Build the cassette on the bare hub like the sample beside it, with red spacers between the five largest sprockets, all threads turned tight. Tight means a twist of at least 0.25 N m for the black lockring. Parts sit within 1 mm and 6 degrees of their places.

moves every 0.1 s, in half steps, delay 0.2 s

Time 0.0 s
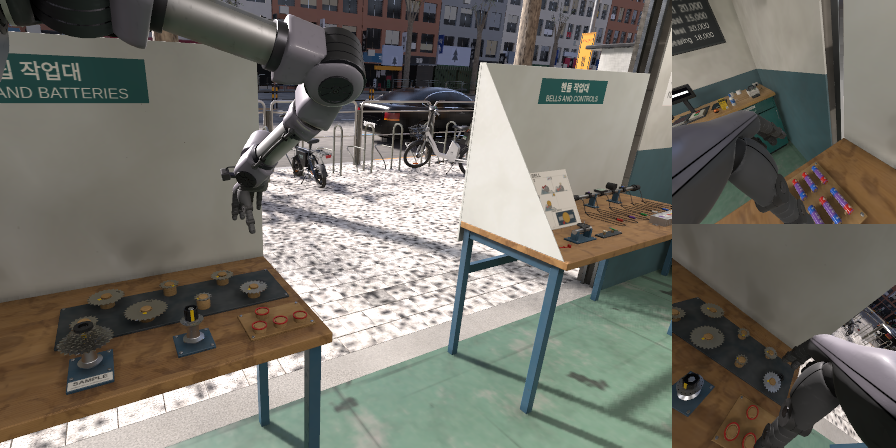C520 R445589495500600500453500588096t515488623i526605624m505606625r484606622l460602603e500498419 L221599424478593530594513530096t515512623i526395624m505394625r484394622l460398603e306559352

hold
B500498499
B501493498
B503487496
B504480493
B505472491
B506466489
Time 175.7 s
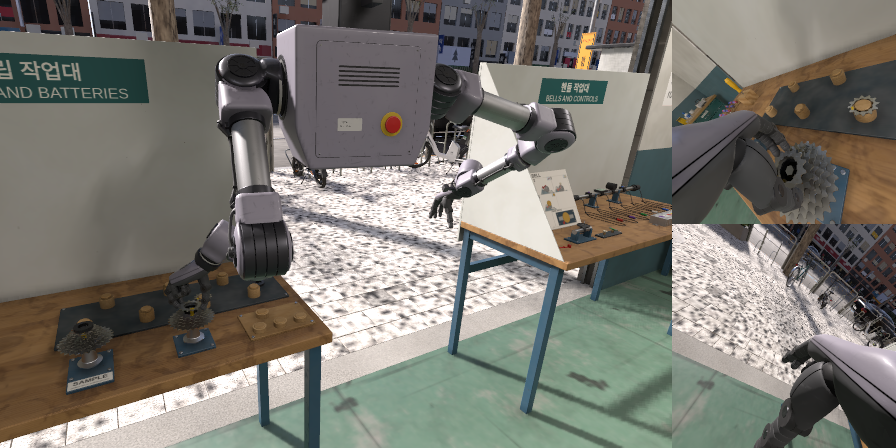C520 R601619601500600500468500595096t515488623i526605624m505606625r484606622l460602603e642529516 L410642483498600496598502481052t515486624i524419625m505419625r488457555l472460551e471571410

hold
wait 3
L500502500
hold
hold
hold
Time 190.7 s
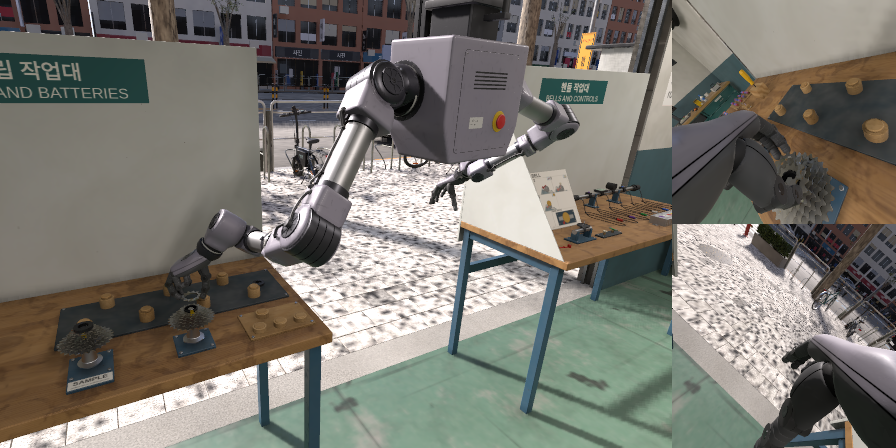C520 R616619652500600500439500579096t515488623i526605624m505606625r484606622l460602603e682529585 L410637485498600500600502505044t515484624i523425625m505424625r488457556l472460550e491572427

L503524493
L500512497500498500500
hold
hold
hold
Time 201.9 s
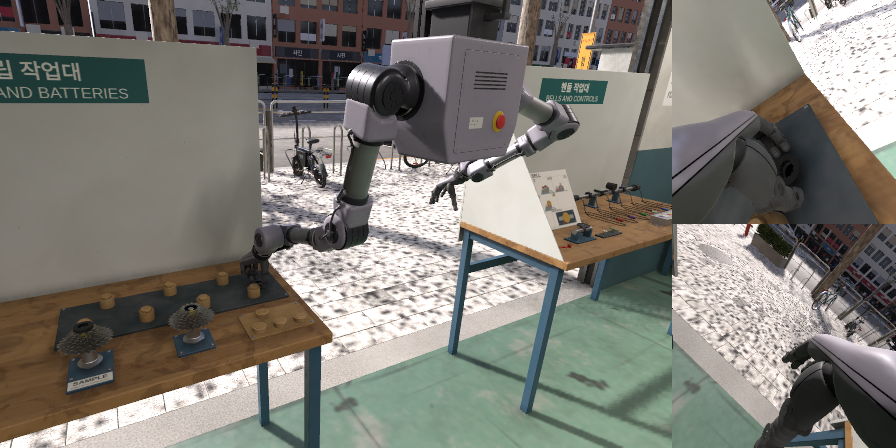C520 R616619652500600500439500579096t515488623i526605624m505606625r484606622l460602603e682529585 L440665562500600500562500421045t515483624i523423625m505423626r489460566l473462560e510591491

Lt500489500i499511500m500511500
Lt500497499i500501500m500502499
Lt501489497i500502498m500503497r500500498l500500498
Lt502482495i500505498m500506496r500500497
Lt502482496i499507498l500500497
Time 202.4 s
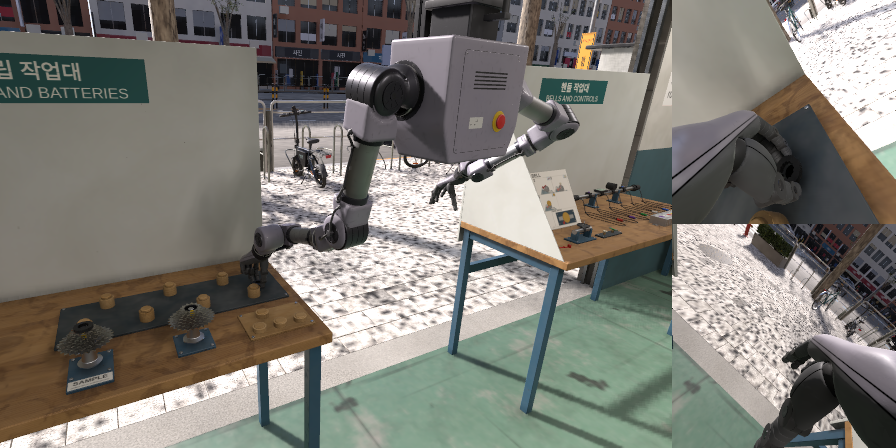C520 R616619652500600500439500579096t515488623i526605624m505606625r484606622l460602603e682529585 L440665562500600500562500421035t515479625i523429626m505429626r489460565l473462559e510591491

Lt502483496i499509498m500510497r500500497
Li499510498r500500497l500500498
Ll500500498
Lt501483496i499509498r500500497l500500498
L500488500
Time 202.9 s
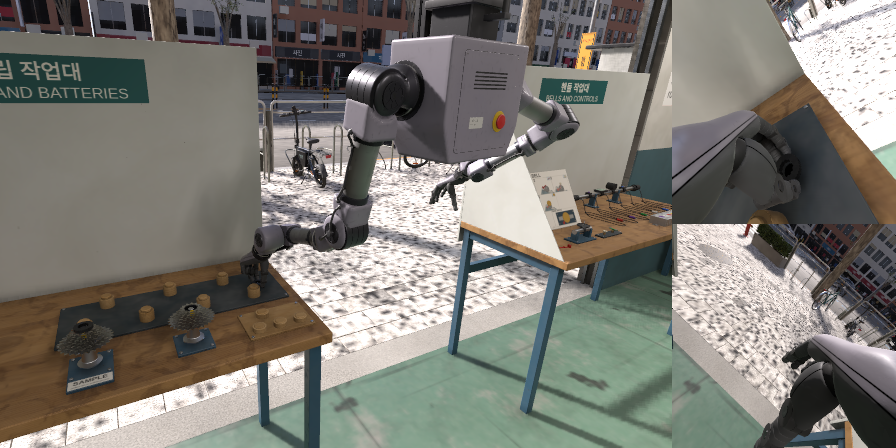C520 R616619652500600500439500579096t515488623i526605624m505606625r484606622l460602603e682529585 L440665562500600500562500421033t515477624i523429625m505429625r489460561l473462556e510591491

L500466500r500499497l500499498
L498440494500498500500
L493416483500494500500
L487406465500490500500r500499499l500499498
L483406451500484500500
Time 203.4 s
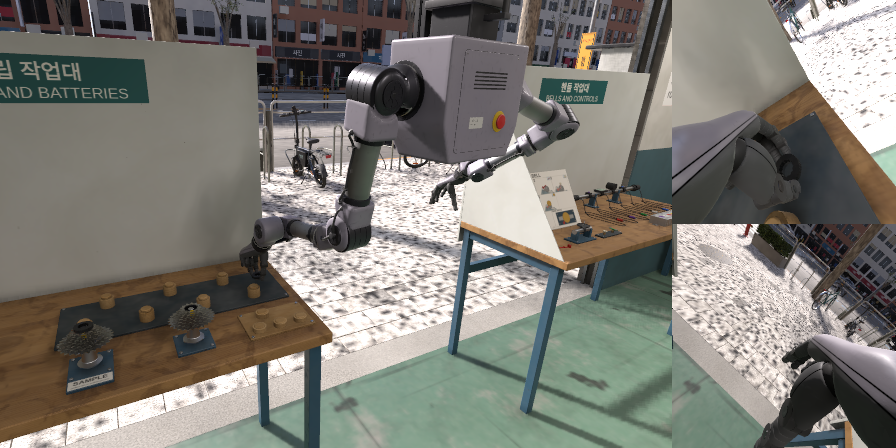C520 R616619652500600500439500579096t515488623i526605624m505606625r484606622l460602603e682529585 L439653561500600500563500423033t515477624i523429625m505429625r488459557l473461553e512592487

L477420436500478500500
L470446419499472498500r500499499l500499499
L465472405499468498500
L463490399500466500500
L462498394500464500500
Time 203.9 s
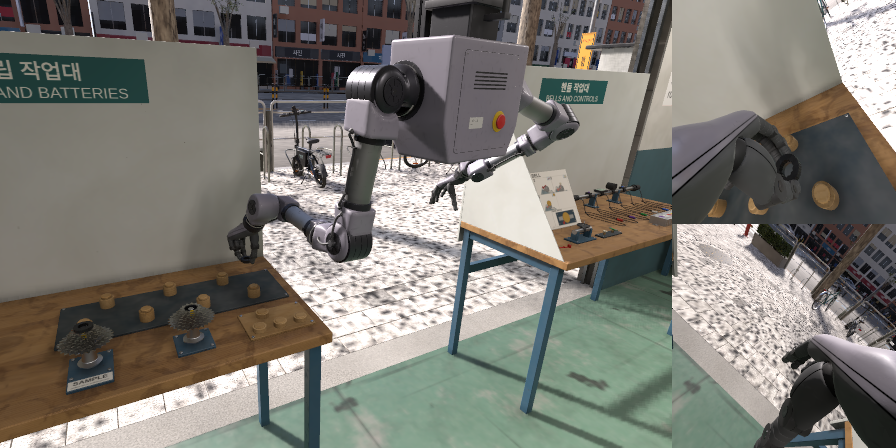C520 R616619652500600500439500579096t515488623i526605624m505606625r484606622l460602603e682529585 L432636542500600500578500438033t515477624i523429625m505429625r488457556l472460551e510592471

L462500394498464501500
L462500397498466501500
L462500397500466500500
L463500399500464500500
L467500408500464500500
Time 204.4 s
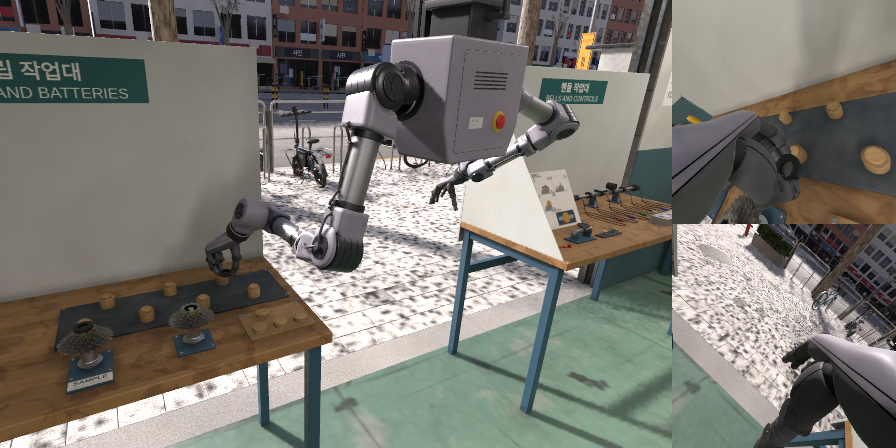C520 R616619652500600500439500579096t515488623i526605624m505606625r484606622l460602603e682529585 L422635515500600500594500466033t515477624i523429625m505429625r488457556l472460551e502586446

L471500418500464500500
L471500420498462501500
L471502420498462501500
L472504422500462500500
L479510439500472500500
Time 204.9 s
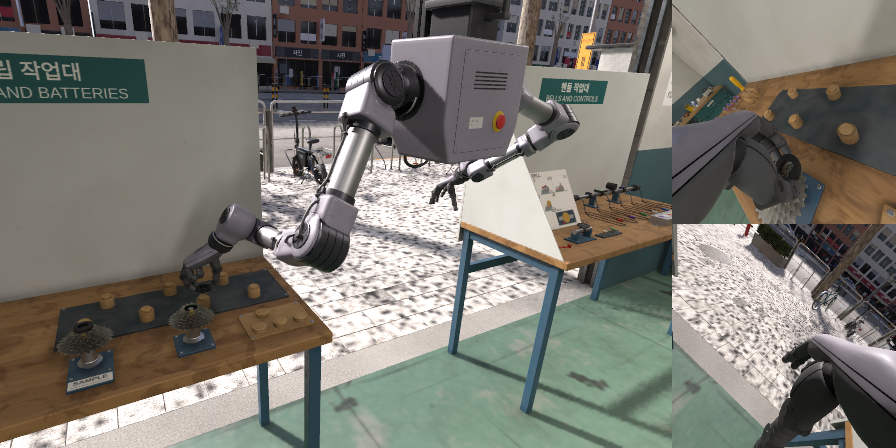C520 R616619652500600500439500579096t515488623i526605624m505606625r484606622l460602603e682529585 L414635492499600500600501500033t515477624i523429625m505429625r488457556l472460551e494576431

L489522466499484498500
L498524490
L500512500500498500500
hold
hold
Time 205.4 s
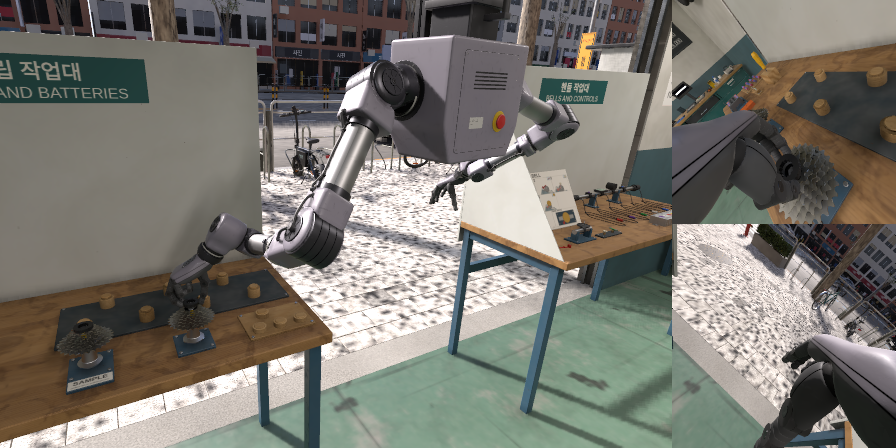C520 R616619652500600500439500579096t515488623i526605624m505606625r484606622l460602603e682529585 L411639483500600500599500514033t515477624i523429625m505429625r488457556l472460551e492574429

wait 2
L500500500
L500504500
hold
L500504500
hold
